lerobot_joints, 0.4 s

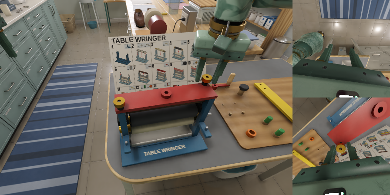R joints 129 27 -108 91 -97 103 -148, 521 -123 250, 0 0 -100, 8 100 0, 36. L joints 140 64 -117 83 -120 127 -116, 496 463 286, 0 1 -100, 100 5 0, 54. Torso joints 262. Base. Head 7 45. Camera 179 10 499, 70 8 -71, 12 -99 0
{"right_j1.pos": 128.9, "right_j2.pos": 26.6, "right_j3.pos": -108.2, "right_j4.pos": 90.7, "right_j5.pos": -97.4, "right_j6.pos": 103.0, "right_j7.pos": -148.2, "right_grip.pos": 32, "left_j1.pos": 140.4, "left_j2.pos": 64.2, "left_j3.pos": -117.0, "left_j4.pos": 82.7, "left_j5.pos": -120.5, "left_j6.pos": 127.0, "left_j7.pos": -116.4, "left_grip.pos": 49, "t1.pos": 262.3, "forward.pos": 0.0, "left.pos": 0.0, "turn_left.pos": 0.0, "pan.pos": 6.7, "tilt.pos": 45.3}

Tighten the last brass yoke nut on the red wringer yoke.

{"right_j1.pos": 128.3, "right_j2.pos": 26.7, "right_j3.pos": -107.3, "right_j4.pos": 90.7, "right_j5.pos": -98.4, "right_j6.pos": 103.9, "right_j7.pos": -120.5, "right_grip.pos": 24, "left_j1.pos": 140.4, "left_j2.pos": 64.2, "left_j3.pos": -117.0, "left_j4.pos": 82.6, "left_j5.pos": -120.5, "left_j6.pos": 126.9, "left_j7.pos": -116.4, "left_grip.pos": 49, "t1.pos": 262.3, "forward.pos": 0.0, "left.pos": 0.0, "turn_left.pos": 0.0, "pan.pos": 6.8, "tilt.pos": 45.3}
